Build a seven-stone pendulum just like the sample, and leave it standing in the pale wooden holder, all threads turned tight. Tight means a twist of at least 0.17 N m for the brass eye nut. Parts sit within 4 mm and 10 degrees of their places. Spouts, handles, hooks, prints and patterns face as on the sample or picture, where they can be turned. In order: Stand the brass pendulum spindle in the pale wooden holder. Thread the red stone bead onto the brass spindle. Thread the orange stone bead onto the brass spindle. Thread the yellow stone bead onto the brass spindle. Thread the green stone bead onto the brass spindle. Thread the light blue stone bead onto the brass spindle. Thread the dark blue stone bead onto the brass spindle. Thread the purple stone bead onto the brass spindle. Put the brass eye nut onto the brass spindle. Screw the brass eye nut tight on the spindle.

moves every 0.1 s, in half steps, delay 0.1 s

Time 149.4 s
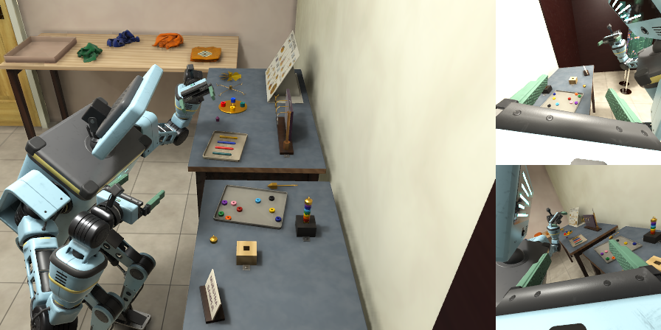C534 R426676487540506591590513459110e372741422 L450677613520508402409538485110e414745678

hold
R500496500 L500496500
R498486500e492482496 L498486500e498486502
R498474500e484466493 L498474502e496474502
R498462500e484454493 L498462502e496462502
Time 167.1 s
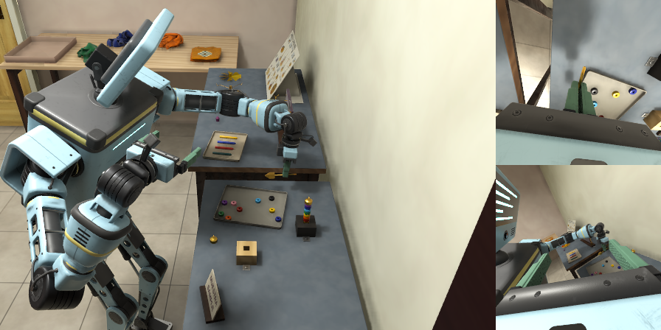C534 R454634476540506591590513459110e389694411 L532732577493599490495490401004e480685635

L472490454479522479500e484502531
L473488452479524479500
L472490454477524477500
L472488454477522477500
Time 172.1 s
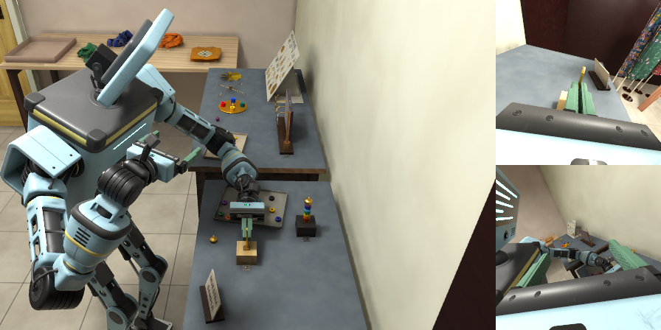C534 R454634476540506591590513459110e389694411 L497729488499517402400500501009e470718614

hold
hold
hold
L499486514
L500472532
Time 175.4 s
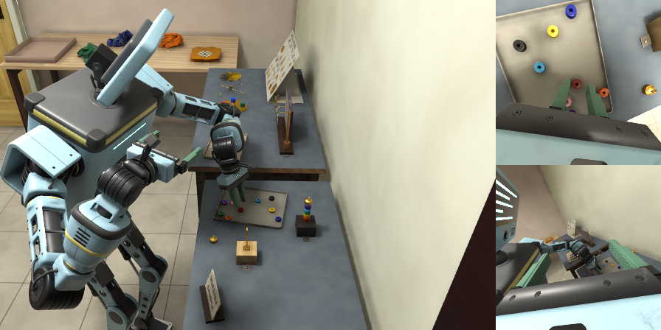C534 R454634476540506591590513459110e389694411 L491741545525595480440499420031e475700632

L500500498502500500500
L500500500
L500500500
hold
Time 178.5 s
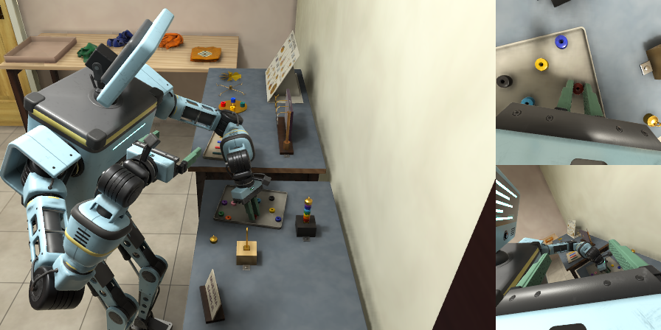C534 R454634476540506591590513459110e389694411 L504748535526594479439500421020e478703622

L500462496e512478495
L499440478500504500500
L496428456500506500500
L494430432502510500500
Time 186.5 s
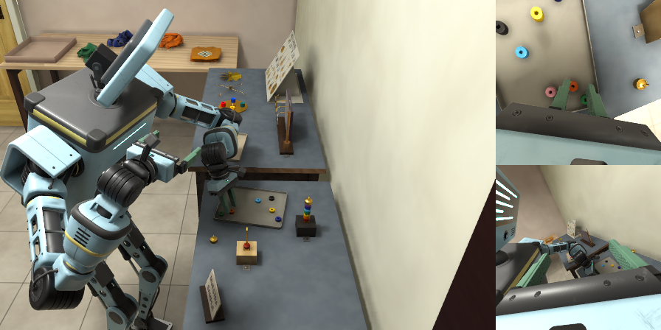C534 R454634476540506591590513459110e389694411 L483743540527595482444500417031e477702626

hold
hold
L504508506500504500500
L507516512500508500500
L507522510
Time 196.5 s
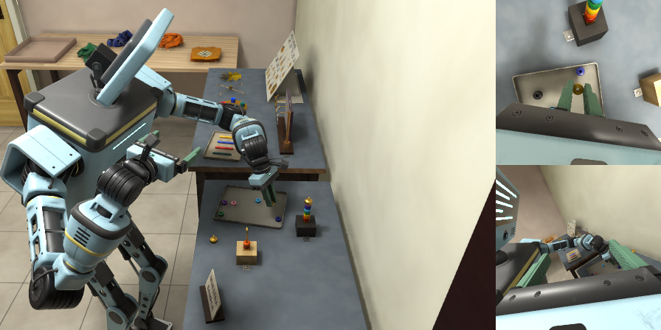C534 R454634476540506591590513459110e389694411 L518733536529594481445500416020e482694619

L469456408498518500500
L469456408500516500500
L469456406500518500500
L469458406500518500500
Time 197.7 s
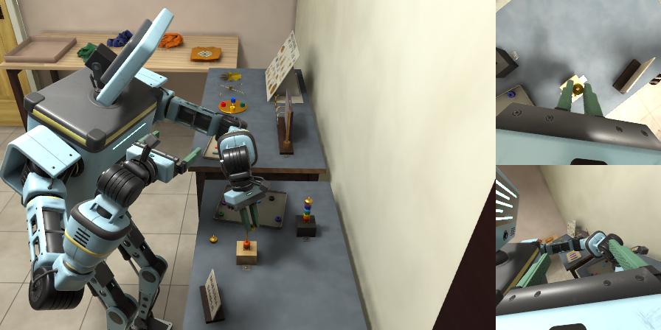C534 R454635476540506591590513459110e389694411 L501715484522594473423500437020e483683573

hold
hold
L489502511
L481504523
L485508521
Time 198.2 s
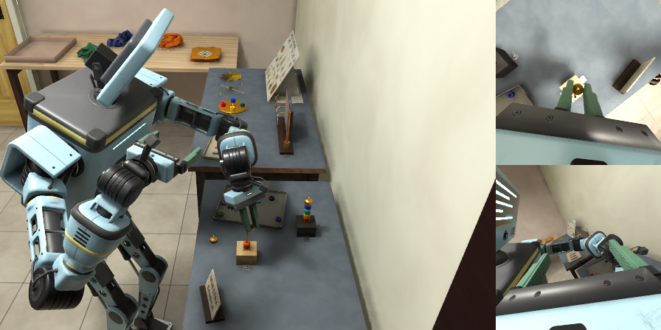C534 R454634476540506591590513459110e389694411 L500715485522594473423500436020e483683574

L491514512502500502500
L498524504
L500534500
L500552500
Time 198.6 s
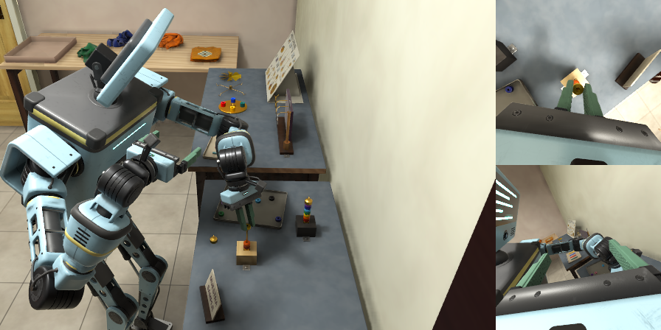C534 R454634476540506591590513459110e389694411 L498718488522594474423500436020e483686577

L500562500
L500554500
L502536500500500498511
L500518500
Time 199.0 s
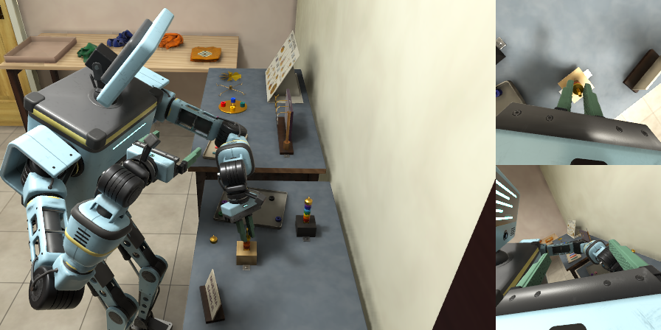C534 R454635476540506591590513459110e389694411 L498730488522594474423500436020e482691578

hold
hold
hold
hold
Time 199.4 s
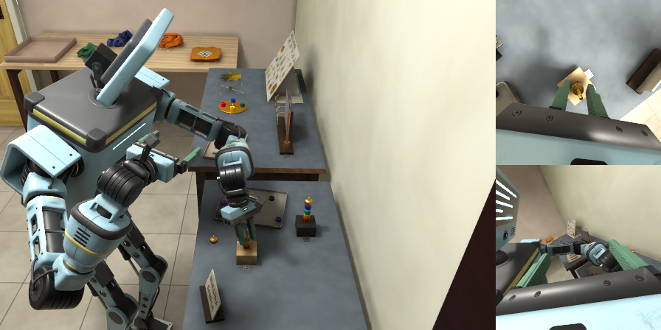C534 R454634476540506591590513459110e389694411 L498732488522594474423501436031e481692578

L500480500
L500458500
L500434498
L498426502
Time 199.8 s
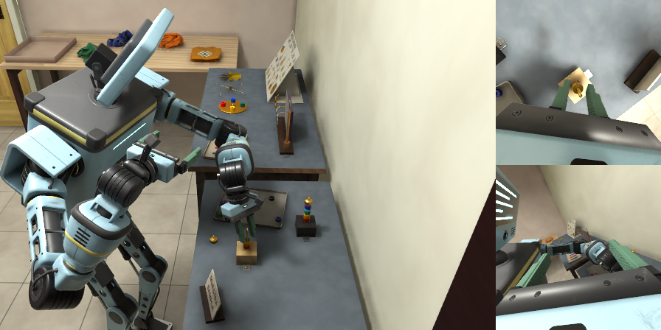C534 R454635476540506591590513459110e389694411 L498729488522594474423501436031e482690578

L493440514500494500500
L486470529500488502500
L477500553500478502500
L470522576502468502500
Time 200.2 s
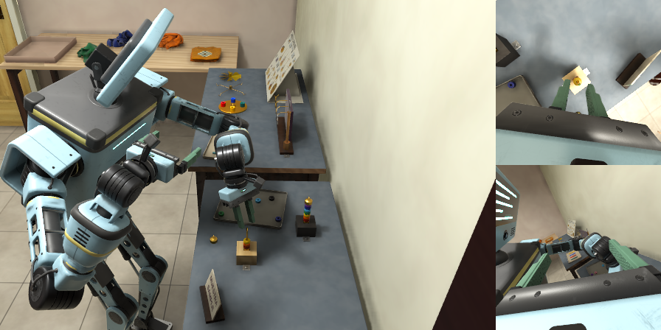C534 R454635476540506591590513459110e389694411 L497715491523594475426500433031e484685579

L463532588502464502500
L461534590502462502500e504520566
L459534590502462502500e506504566
L459536592502462502500e508490569
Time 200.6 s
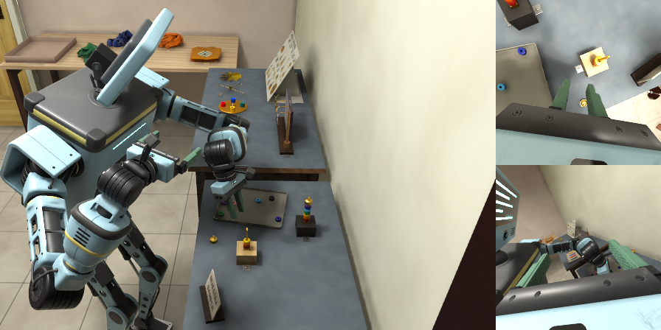C534 R454634476540506591590513459110e389694411 L489721509528594481445500417031e485691592

L459540592502462502500e506486566
L461544590502464502500e501492564
L463556582502468502500e491514558
L468566570502474502500
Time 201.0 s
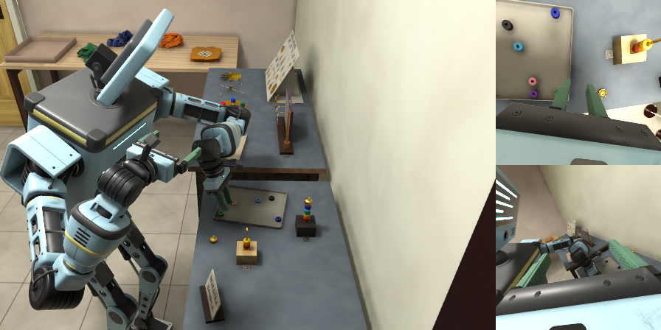C534 R454634476540506591590513459110e389694411 L480729528531595490470500405031e486689606

L479560547502486502500
L491546524
L498526508
hold
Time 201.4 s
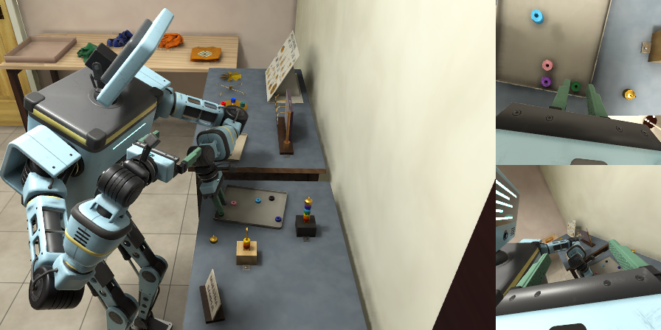C534 R454634476540506591590513459110e389694411 L475741539531595494482500402031e483695615

L500500498
hold
hold
L500500500
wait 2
L500510500500498500500
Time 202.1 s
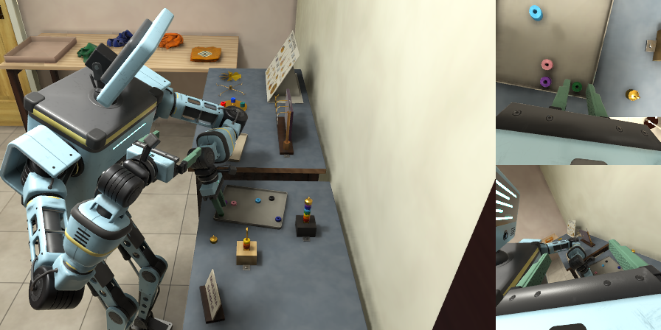C534 R454634476540506591590513459110e389694411 L475743539531595494481500402031e482696615

L500520500
L498524500
L500522500
L500514500
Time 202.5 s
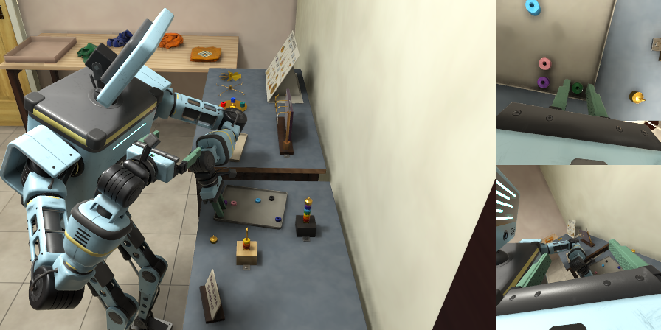C534 R454634476540506591590513459110e389694411 L475747539531595495482500402031e482697615

hold
L500500500
L500500500500500500469
hold
hold
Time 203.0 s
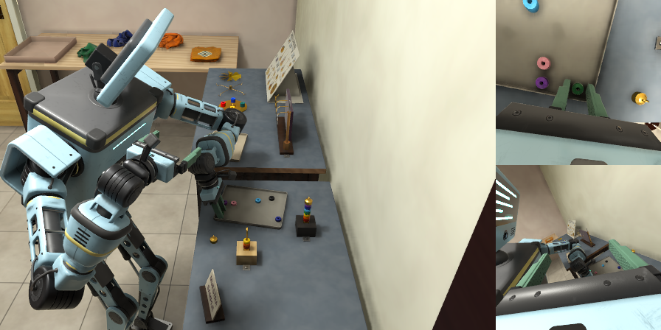C534 R454634476540506591590513459110e389694411 L475748539531595495482500402029e481698615

L500500500
hold
hold
L500482500
L500458500
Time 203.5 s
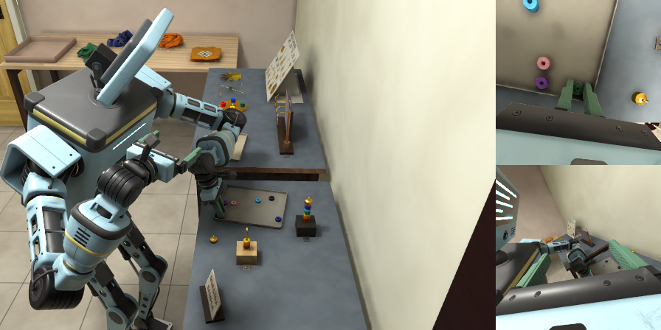C534 R454634476540506591590513459110e389694411 L475748539531595495482500402020e481698615

L502432496500502500500
L505420484500506500500e525442481
L518426457500518500500e528426465
L534440430500528500500e521440453
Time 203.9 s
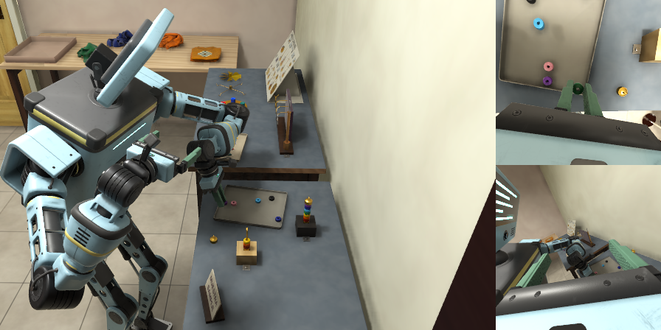C534 R454634476540506591590513459110e389694411 L476733537531595493478500402020e484691613

L543452414500534500500
L543460408500536500500
L543462406498538500500
L543462406498538500500
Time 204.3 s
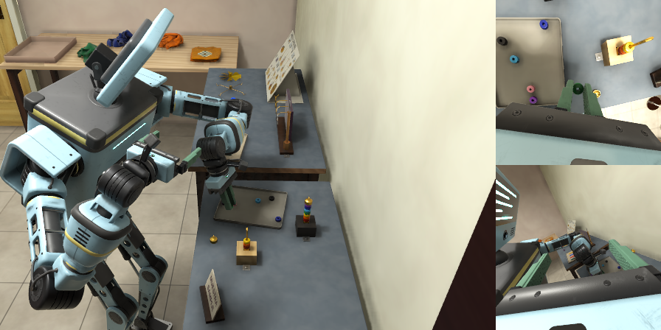C534 R454635476540506591590513459110e389694411 L485723518528595486454501411020e488681601

L545464406498538500500
L545466406498538498500
L545472406498534498500
L541480412500530500500
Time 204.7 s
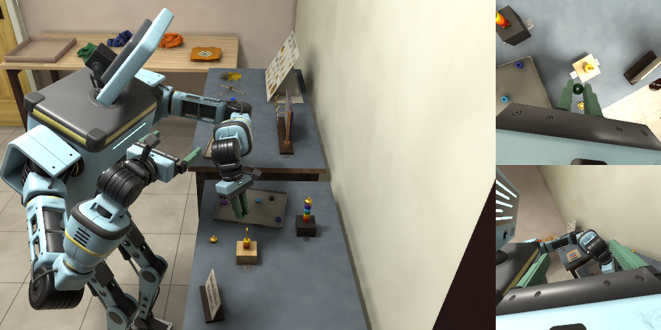C534 R454634476540506591590513459110e389694411 L495715498523595479431500427020e488675587

L532494432500520500500
L522508455498508498500
L513510479498502498500
hold
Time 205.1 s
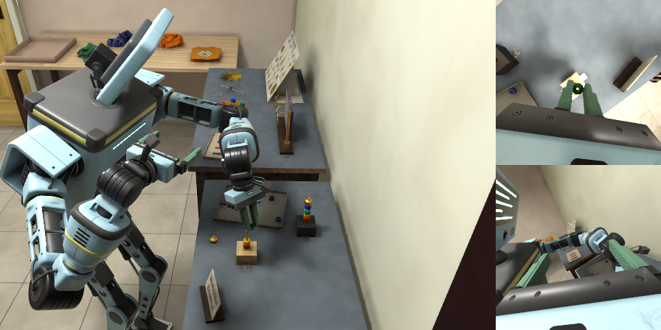C534 R454635476540506591590513459110e389694411 L501715485520595476423500436020e484673574

L500500500
L500500500
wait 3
L489502511
L481504521
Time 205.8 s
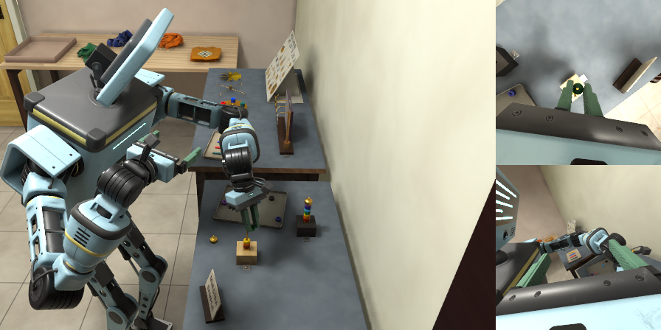C534 R454634476540506591590513459110e389694411 L502715484520595476423500436020e484673574

L483508521
L489512513
L496518506
L500526502
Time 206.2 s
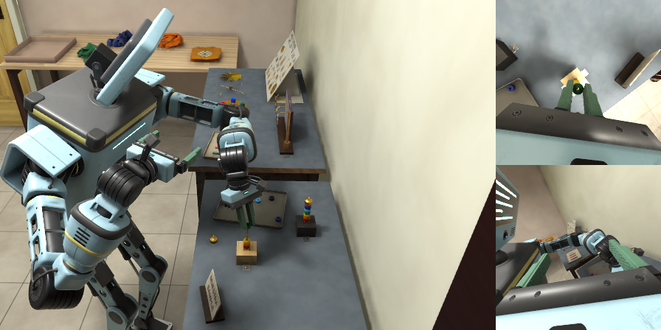C534 R454634476540506591590513459110e389694411 L498716488520595476423500436020e485674578

L502542500
L502554500
L500548500
L500532500500500500511
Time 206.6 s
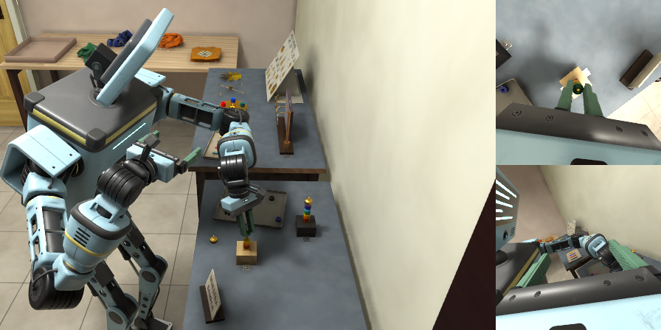C534 R454635476540506591590513459110e389694411 L498725488520595476423500436020e485679578

L500516500
hold
hold
hold
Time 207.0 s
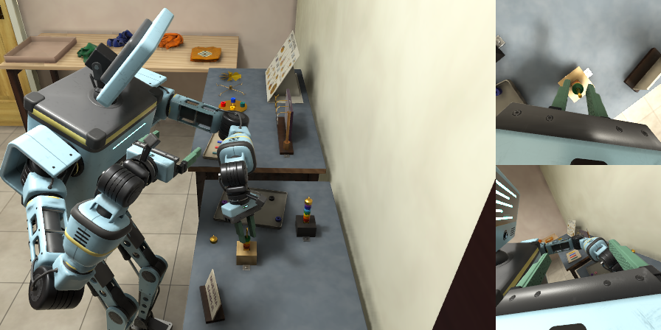C534 R454634476540506591590513459110e389694411 L498729488520595476423500436031e485681578

hold
L500482500
L500462500
L500442500
L500436504
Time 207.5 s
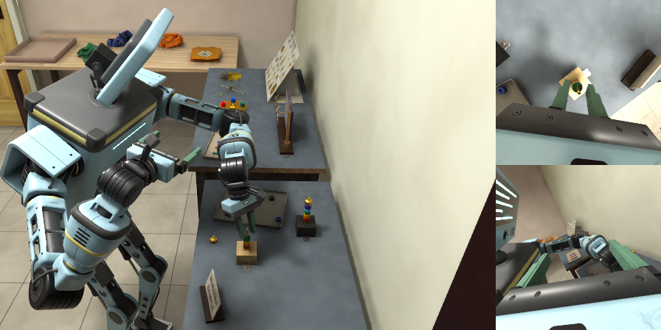C534 R454634476540506591590513459110e389694411 L498724488520595476423500436031e485679578

L503452520500496500500
L506480544500492500500
L512504571500488500500
L515518591500484500500
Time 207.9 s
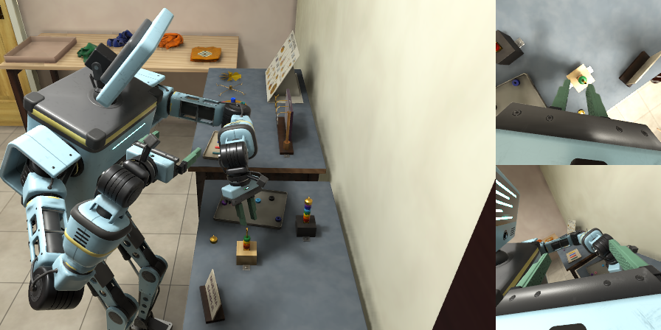C534 R454635475540506591590513459110e389694411 L499716495521595476425500433031e487674582

L517526601500482500500
L516528603500482500500
L516528603500482500500e499510598
L514528603500482500500e493506596
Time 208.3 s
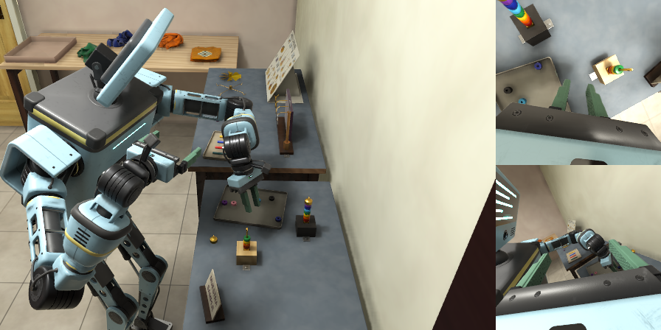C534 R454634476540506591590513459110e389694411 L502721517524595479435500424031e488678602

L514528603500482500500
L517528601500482500500
L517532601500482500500
L515536597500482498500
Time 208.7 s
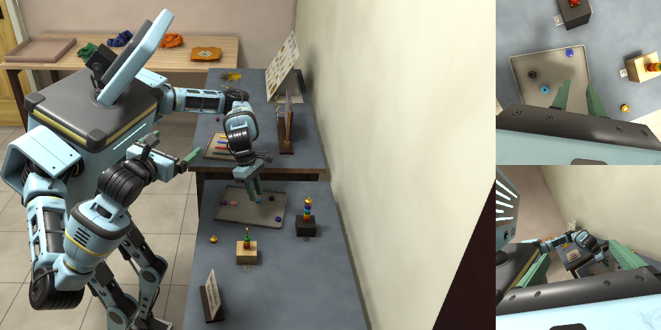C534 R454634476540506591590513459110e389694411 L506727539527594482446500416031e485680623

L513550587500486500500
L512560573500490500500
L507556546502494500500
L503544522
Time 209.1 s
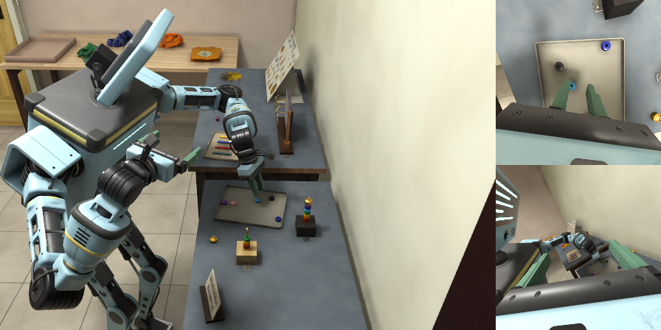C534 R454634476540506591590513459110e389694411 L508738557529594485454500411031e478683639

L502524506
hold
L500500500
hold
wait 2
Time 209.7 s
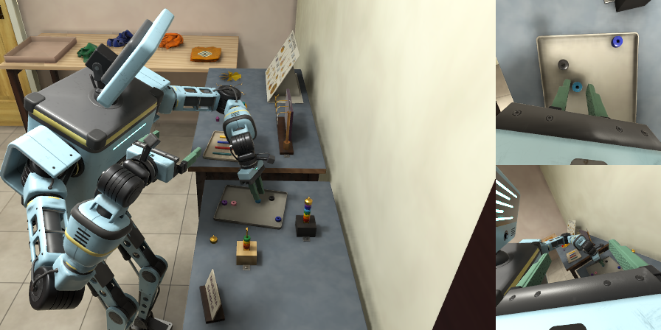C534 R454634476540506591590513459110e389694411 L508743558529594485455500411031e476685641

L500510500e500496500
L498520502
L500524502
L500524500
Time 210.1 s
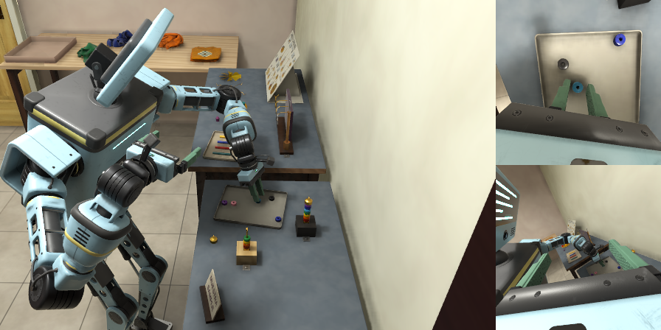C534 R454634476540506591590513459110e389694411 L508745558529595485455500411031e476685641

hold
hold
L500500500
L500500500500498500469
hold
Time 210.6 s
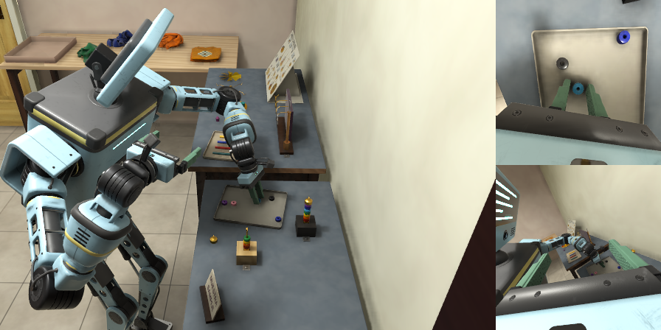C534 R454634476540506591590513459110e389694411 L508748558529594485455500411031e476686641

hold
hold
hold
hold
L500482500
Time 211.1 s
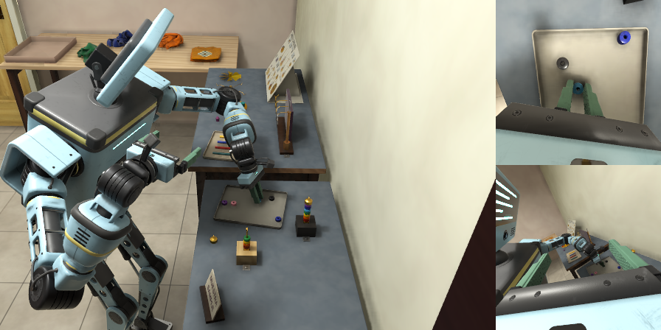C534 R454634476540506591590513459110e389694411 L508748558529595486456500410020e476687641

L498464496498502500500
L497444478500504500500
L496436456500508500500
L494442430500512500500
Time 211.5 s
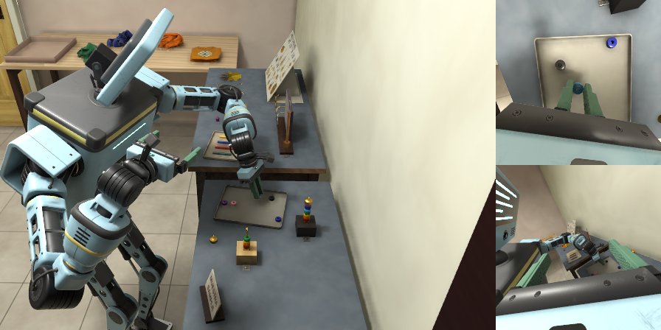C534 R454634476540506591590513459110e389694411 L508739555529594485453500411020e477684640

L491454411500516500500e536486426
L489462401500518500500e535486414
L491462401500518500500
L491462401500516500500
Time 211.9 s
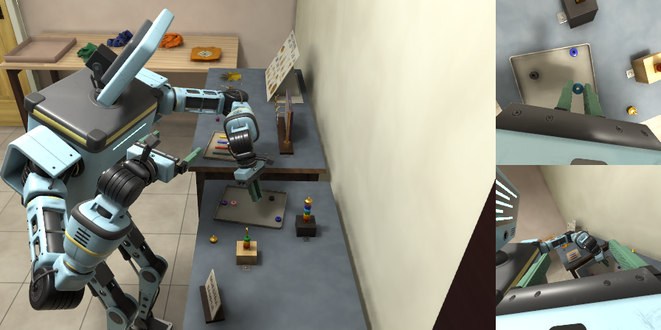C534 R454634476540506591590513459110e389694411 L506729536527595481443500418020e484681625

L489464401500516500500
L489462401498518498500
L489462401498518500500
L489462401500518500500
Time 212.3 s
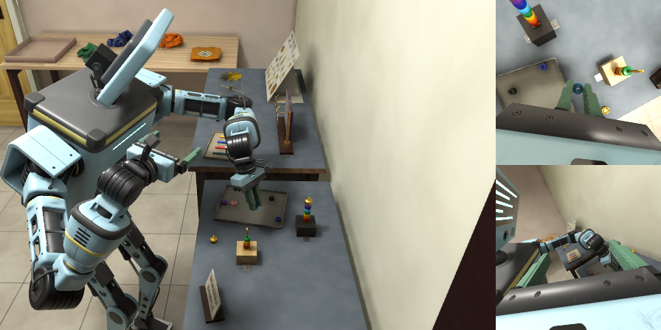C534 R454635476540506591590513459110e389694411 L504721514525594478433500426020e488678605

L489464401500516500500
L489472403498516500500
L491482407498514500500
L494496430500508498500
